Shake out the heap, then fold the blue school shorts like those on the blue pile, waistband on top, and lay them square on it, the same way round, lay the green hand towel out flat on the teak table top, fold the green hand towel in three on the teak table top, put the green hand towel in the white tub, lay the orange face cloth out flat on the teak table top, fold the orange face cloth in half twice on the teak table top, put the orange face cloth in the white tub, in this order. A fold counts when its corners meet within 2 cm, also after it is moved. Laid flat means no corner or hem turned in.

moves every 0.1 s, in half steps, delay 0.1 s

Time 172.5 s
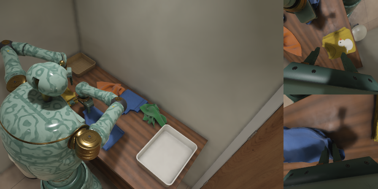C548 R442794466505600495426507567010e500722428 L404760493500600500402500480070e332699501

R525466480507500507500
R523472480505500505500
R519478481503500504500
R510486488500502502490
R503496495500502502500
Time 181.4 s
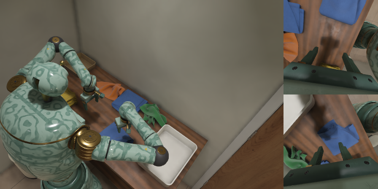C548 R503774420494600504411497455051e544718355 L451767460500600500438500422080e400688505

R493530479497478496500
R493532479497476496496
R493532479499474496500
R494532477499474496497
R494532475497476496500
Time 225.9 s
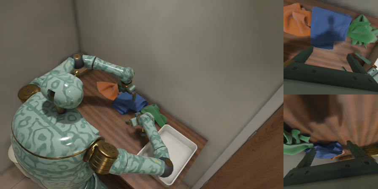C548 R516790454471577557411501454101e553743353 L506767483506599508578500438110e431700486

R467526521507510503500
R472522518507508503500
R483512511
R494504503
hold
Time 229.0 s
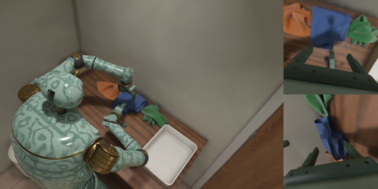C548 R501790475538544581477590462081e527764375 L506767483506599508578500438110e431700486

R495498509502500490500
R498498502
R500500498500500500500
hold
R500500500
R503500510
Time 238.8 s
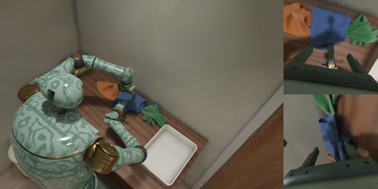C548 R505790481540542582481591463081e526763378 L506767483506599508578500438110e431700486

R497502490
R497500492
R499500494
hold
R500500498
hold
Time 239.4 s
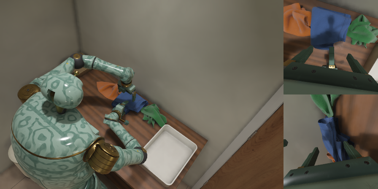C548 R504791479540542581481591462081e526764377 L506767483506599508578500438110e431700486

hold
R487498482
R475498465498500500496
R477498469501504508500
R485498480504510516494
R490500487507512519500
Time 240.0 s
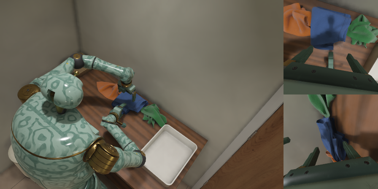C548 R500790473540544580475590464073e524768373 L506767483506599508578500438110e431700486

R490502487507512521496
R490500485508514523500
R490500487508514525495
R490502489508516525500e482514491
R491502491508516527495
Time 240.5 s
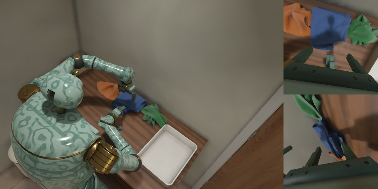C548 R498791470541547578451584475064e519772369 L506767483506599508578500438110e431700486

R491502491510516527500
R493504491510516527495
R495504495508518529500
R495504497509518531495
R497506496508518529500
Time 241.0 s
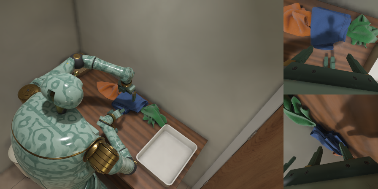C548 R496792469539552576427568492049e512776366 L506767483506599508578500438110e431700486

R498506498510518529500
R498506500510520529500
R500506500508522527495e475508498
R498508498506522527500
R498508500508520527500
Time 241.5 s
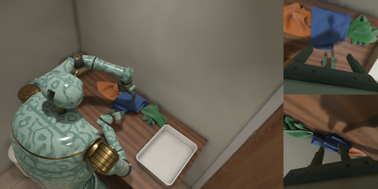C548 R496794469539556573412545512044e505779365 L506767484506599508578500438110e431700486

R500510500508520525500
R500510500508520525496
R498510502506518523500
R498510502506518523500
R500510502507518521500
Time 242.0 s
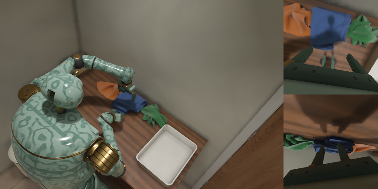C548 R496797469538561570408522531040e497780364 L506767483506600508578500438110e431700486

R500510502507516519497
R501510504505514519500
R501508504505514518500e492500503
R503508504504512516500e494500503
R502508502504510514500
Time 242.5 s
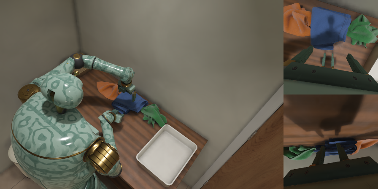C548 R496799470537564568411504545037e493781365 L506767483506599508578500438110e431700486

R500504500503506508500
hold
hold
R503498506
R508498513
R511496519
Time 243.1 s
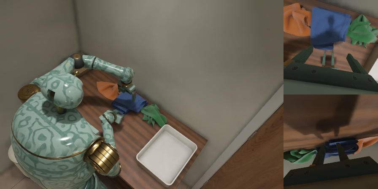C548 R497800471536564568412500547037e493781366 L506767483506599508578500438110e431700486

R513496520
R513494522
R514494524
R514492524
R513492522500500502497
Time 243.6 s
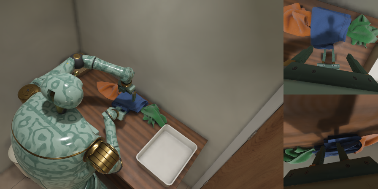C548 R501799478536564567412500547037e494779371 L506767483506599508578500438110e431700486

R510500515
R507506509
hold
hold
hold
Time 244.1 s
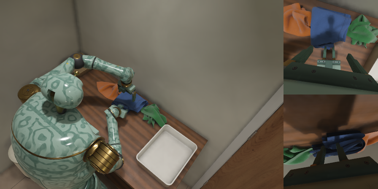C548 R503799481536564568412499547035e495778373 L506767483506599508578500438110e431700486

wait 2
R500502498
R500504500
R500504500
R500506500
hold
R500504500500500498495
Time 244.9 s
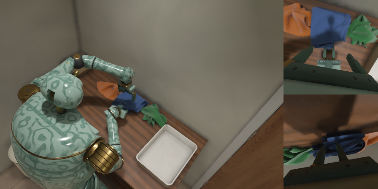C548 R503799481536564568412499547034e495778373 L506767483506599508578500438110e431700486

hold
R498504502498500500493
hold
R496502503500500500495
hold
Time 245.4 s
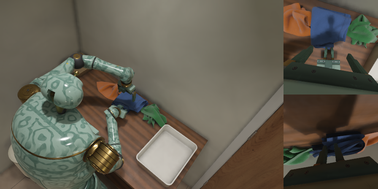C548 R502800481536564568412500547018e495778374 L506767483506599508578500438110e431700486

R496502503500500500493
hold
R496504503498500500495
R494504503498500500495
R494502503
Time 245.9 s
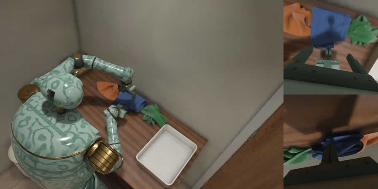C548 R502800482536564568412500547003e495778374 L506767483506599508578500438110e431700486

hold
hold
R498504500
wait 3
R498498500
R498492498
R497488496
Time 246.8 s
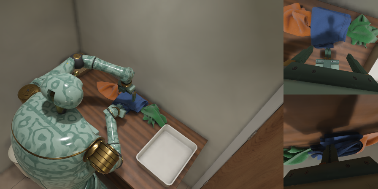C548 R501799482536564567412500547003e494778375 L506767484506600508578500438110e431700486

R495488495
R493490493
R492494489
R492496487
R492496489
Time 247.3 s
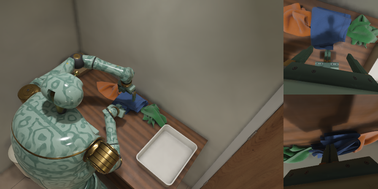C548 R500797480536564568412500547003e493778373 L506767484506600508578500438110e431700486

R495498493
hold
hold
R502502498
R503506495502502500500
R503510493
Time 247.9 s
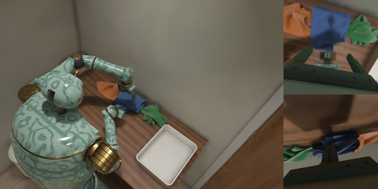C548 R499798479536564567412500547003e492779372 L506767484506599508578500438110e431700486

R501508494500500500510
R501504496
R503502495500500500511
R505500495
R505498495500500500510
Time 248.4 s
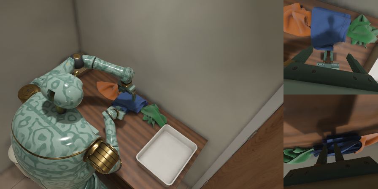C548 R500799477536564568412500548022e493779370 L506767483506599508578500438110e431700486

R505500495
R505500495500500500506
hold
R502498498
R497498494
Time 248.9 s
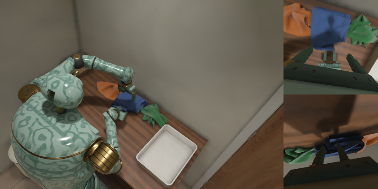C548 R501799476536564568412500547038e494779369 L506767483506599508578500438110e431700486

R492496489
R487496482
R484498474500500500512
R483498470e496506474
R485496470e498506476
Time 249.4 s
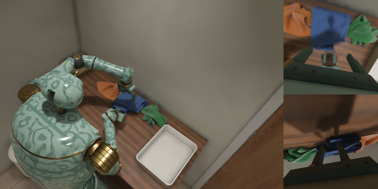C548 R499799472536564568412500547050e492781365 L506767483506600508578500438110e431700486

R491498481
hold
L500498500
R500498500
R500498498500498500505
R501496492500492500500
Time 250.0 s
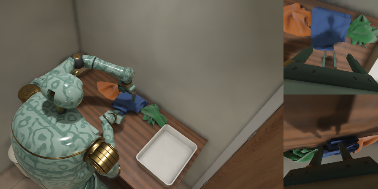C548 R497798469536564568412500547050e492781362 L506767484506600508578500438110e431700486

R504496485498486500507
R505494481496480501500
R507492479494478501507
R509492478494474501500
R509492478494472503508
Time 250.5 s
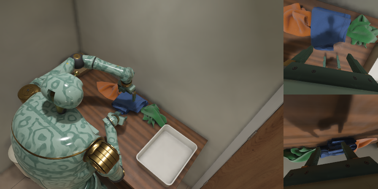C548 R498797464524567570405501532068e501781357 L506767483506599508578500438110e431700486

R513494478494470503500
R515494478494468501509
R515494480494468501500e572474483
R517494481494468501505
R520494485494468501500
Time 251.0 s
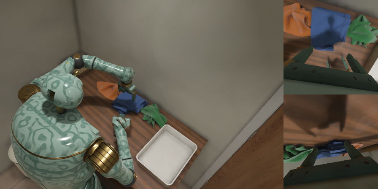C548 R502795458503571571400501503090e519776351 L506767483506599508578500438110e431700486

R522494487496468501504
R523496489496468501500
R521496491496470501504
R521496493498472500500
R521498495498476500500
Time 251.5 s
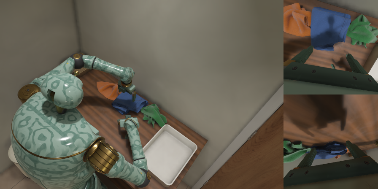C548 R508794455482573566403500474098e534767349 L506767483506599508578500438110e431700486

R518498495498478500500
R516498498498482500500
R510498499498490500500
R502498498500496500503
hold
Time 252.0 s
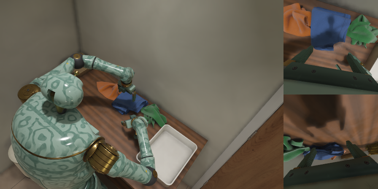C548 R512794454472574561409500459098e538762349 L506767484506599508578500438110e431700486

hold
hold
hold
R502498498501500496497 L501500496504506499497
R505498493503498491493 L505500493508514499500
R509496491502496490500 L507500493508518499500
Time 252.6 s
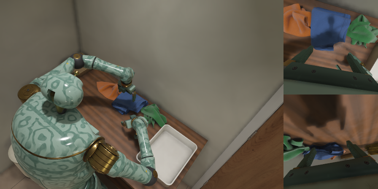C548 R512794454474574562409502459094e538762348 L506767483507599510576501435110e432700486

R511496490504494489496 L509500493508520499500
R511496490504494489500 L509502493510522499500
R510496488504494489496 L509504493512522498484
R510496488504494487500 L511504490512524498500
R512496488506494485495 L511506490512526498493
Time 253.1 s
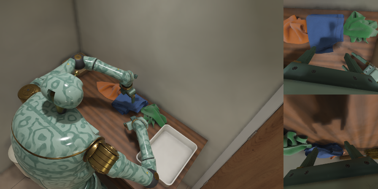C548 R515793451478574563412513454086e540761345 L509768481511598517562507422091e433701485

R512496488506494485500 L513506490514528498500
R514496488506494485495 L512508488514528498493
R514496488506494485500 L512508488514530498500
R514498488506492485494 L514510488516530498493
R514498488508492483500 L514510488516532498500
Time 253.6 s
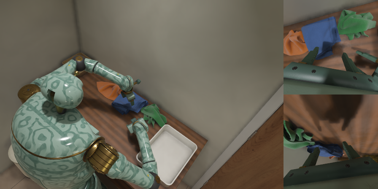C548 R519792448485573566418528451070e541759340 L513770478518595525539517409070e435703484

R515498490508492483496 L514510488516532500495
R514498488503492479500 L514512488518530501500
R514498488501492478496 L518514487521528503496
R517500489501492478500 L520514487521528505500
R521500489500492476496 L520514487521528507495
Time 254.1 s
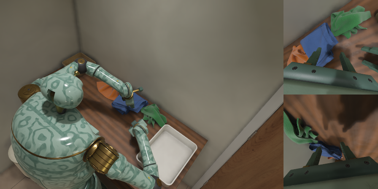C548 R523792445493573568429545446062e542758336 L517774475526590535511533406061e439706481

R521498489500492476500 L523516489523528505500
R519498491500492476496 L523518489523528505496e523506480
R519500493501492478500 L523520490521528505500
R519498495499492478497 L523520492521526505496
R516498498499492478500 L519522495521526505500
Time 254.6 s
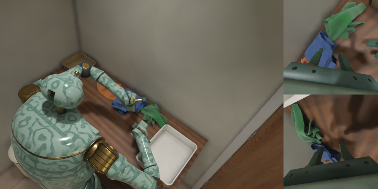C548 R529792442504573568445559441051e544756334 L524779472532583545485552416048e445709476

R514498500501492480496 L518524497519526503496
R512498502501494480500 L516526498517524504500
R512500502499494480500 L514528500519522503500
R509500505499494482500 L515530504517520504500
R507502507499494482495 L511534508515518504497
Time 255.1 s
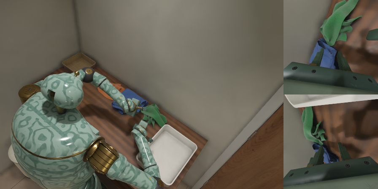C548 R533792443514571569461568437047e544756335 L529787472540576552465564432044e448715472

R510508511497494482500 L514540512512514502500
R512514514496494484500 L517550516510508500500
R510518515496496484500 L517552520508506501500
R510518515496496486500 L515548518506506501500
R505510509499498492500 L508528511504504499500
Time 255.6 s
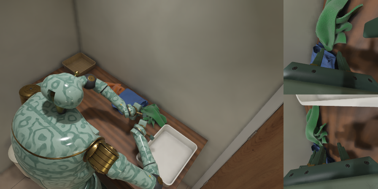C548 R535796446521571568476571434042e543758340 L533799476543572555457570443041e450725466

R500502502 L503508504
R498500498500500500500
hold
L498500500
L501506504
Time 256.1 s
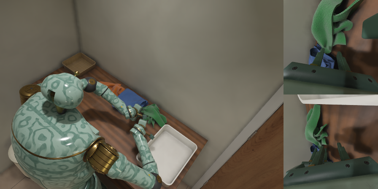C548 R536797447522570567478571433042e543758340 L534802477544571555456571444041e450726466

L503510508
L508510511
L511506517e500518490
L513502518
L513500518500500500497
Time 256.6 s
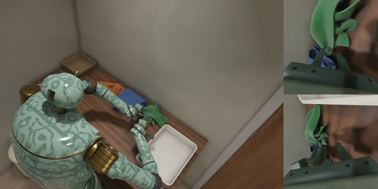C548 R536797447522570567478571433042e542758340 L536804481544571555456571444041e450729464

L510498513
L507498509
L503498506
L500500502
hold
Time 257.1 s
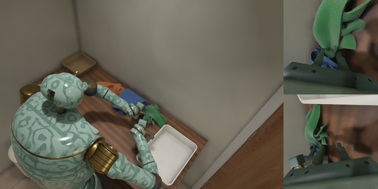C548 R536797447522570567478571433042e542758340 L538804483544571555456570444038e451730462

L500498500500500500488
hold
hold
hold
L500500498500500500488
hold
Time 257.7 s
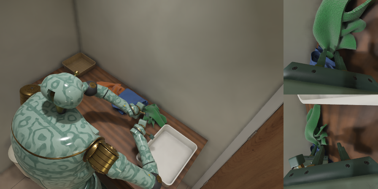C548 R536797447522570567478571433042e542758340 L538804483544571555456570444014e451730462

hold
L498498500
L498498500502500500493
L498498500502500500486
hold
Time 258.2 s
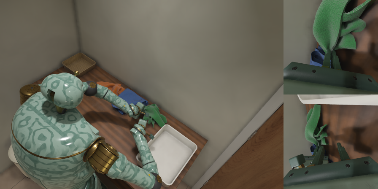C548 R536797447522570567478571433042e542758340 L538804483544571556456571445003e451730462

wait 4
L500500498
hold
hold
hold
L507496493
L514494486
L512488484
L506482489
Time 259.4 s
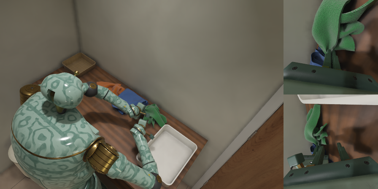C548 R536797447522570567478571433042e542758340 L540803481544571556456571445003e452730460

R500498500 L501470494
L499462496
L498458498
L495456497
L494456499
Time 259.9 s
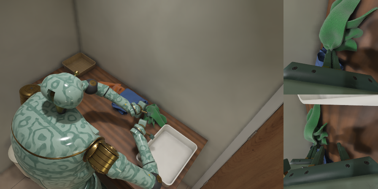C548 R536797447522570567478571433042e543758340 L540794479544571556456571445003e451724464

L492460501e497468519
L492460501
L490462501
L488466502
L486470504
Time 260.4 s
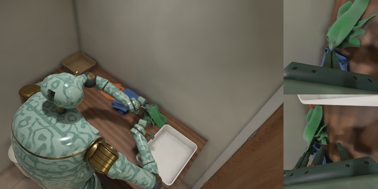C548 R536797447522570567478571433042e543758340 L538784480544571556456571445003e449717470

L490472503
L490478503
L494488501
hold
L500498500
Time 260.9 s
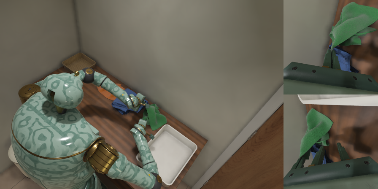C548 R536797447522570567478571433042e543758340 L536778481544571556456571444003e447714472

hold
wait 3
R496500503 L500498500495498497500
R495502507 L500498500491496495500
R496504511502502500500 L498498500489496494500
R496504513 L498496500489496492500
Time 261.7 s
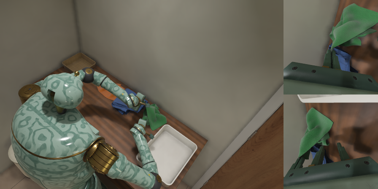C548 R536797448522570568478571433042e542759341 L536778481544572553459569441003e446714474

R496504513502502498500 L498496498486496490500
R496504515 L498496498484494488500
R496506515504502499500 L498496500484494488500
R496506517 L500496500484494488500
R498506516 L500496500482492487500
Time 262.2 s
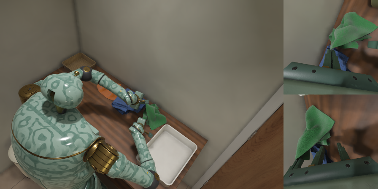C548 R535799452524568569477573436042e539762345 L535778481549574546469564430002e442714477

R498504516502502498500 L498496500482492487500
R501506518504502497500 L498494500482494487500e484498515
R502508516 L498494498482494489500
R504506516502502500500 L498494500482494491500
R503506518504504499500 L500496500482494491500
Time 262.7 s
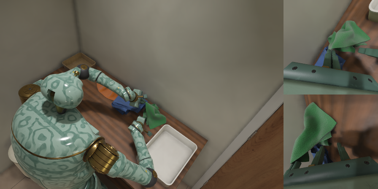C548 R535801457526567570477574437042e538763349 L535776481555575537481554418002e438715481

R505506518 L498496500482494491500
R504506516502502498500 L498496500482496491500
R506504515502502498500 L498496500484496490500
R506504513502502500500 L500494500487496492500
R506504511 L498496500487496494500
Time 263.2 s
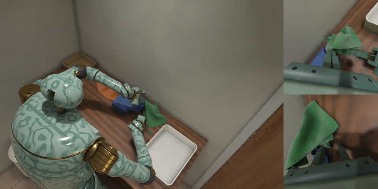C548 R537803462528565571476576440042e536765352 L535776481560575528489542410002e434717484

R507504509502502500500 L498496500489496496500
hold
L500498498498500498500
hold
hold
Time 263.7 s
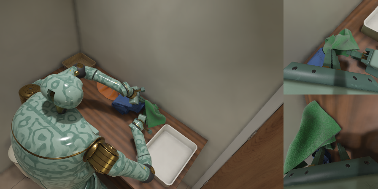C548 R538803464529564571475577441042e535765353 L535775481562575524492536407002e432717485

hold
R501500508
R505498518500498498500
R507498521
R507500521500500500497
R507500517
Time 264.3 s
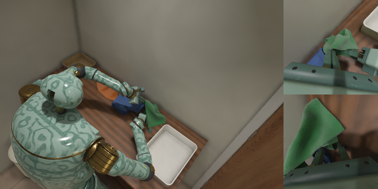C548 R539803467529564571476577440042e535764357 L535775481562575524491536407002e432717485

R506500515500500500490
R501498508500500500490
R500502500500500500490
R497504496500500500490
R499504494500500500490
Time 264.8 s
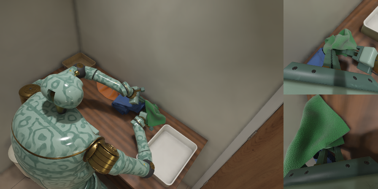C548 R540804470529564571476577440019e535764359 L535775481562575524491536407002e432717485

R497502496500500500491
R499500496500500500494
R500500498500500500494
hold
hold
